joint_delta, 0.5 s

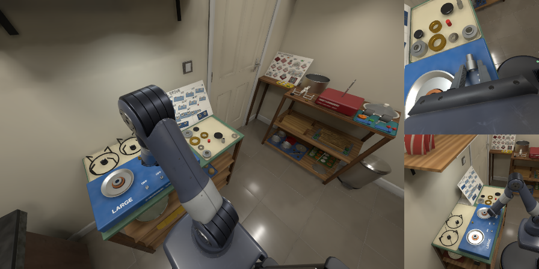R joints -8 41 109 -57 57 145, 408 -106 86, -2 -71 -70, -100 3 0, 29. Torso joints 521. Base. Camera 3 101 729, 54 -46 -71, -64 -76 0

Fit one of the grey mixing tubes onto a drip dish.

R506478499520501468483 B500500500
